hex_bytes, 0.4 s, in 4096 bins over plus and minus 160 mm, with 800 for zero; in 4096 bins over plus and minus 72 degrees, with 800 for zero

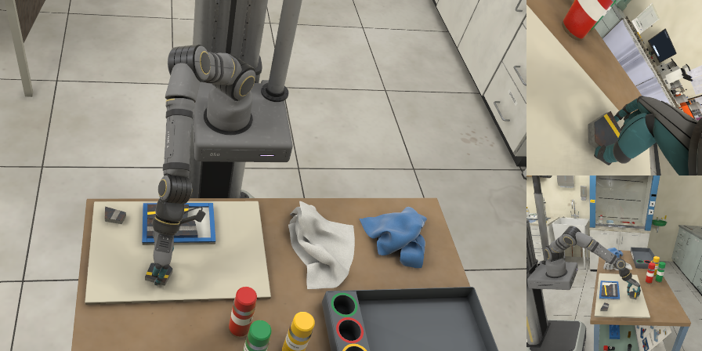R -84 1273 789, -17 99 1, -5 0 -100, 29, tips 12 11 105, 12 69 106, 5 36 60. Base. Camera 1302, 10 75 66, 99 -13 0

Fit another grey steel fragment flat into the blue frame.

80D7586CC838801939D268028257F58027E07F38008017D8800800800
